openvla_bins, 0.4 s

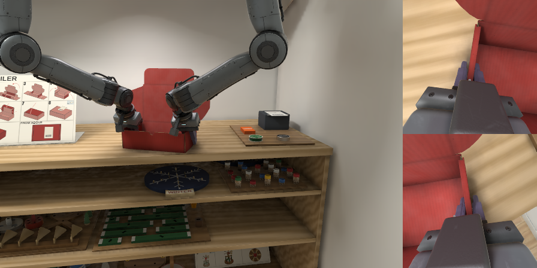R -39 24 1129, 19 70 69, 97 -2 -24, 16. L -275 10 1187, 5 70 72, 96 15 -22, 16. Base. Camera 324, 0 -97 -24

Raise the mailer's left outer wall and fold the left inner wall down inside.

128 128 128 126 128 129 83 128 128 128 128 128 128 62 128 128 128
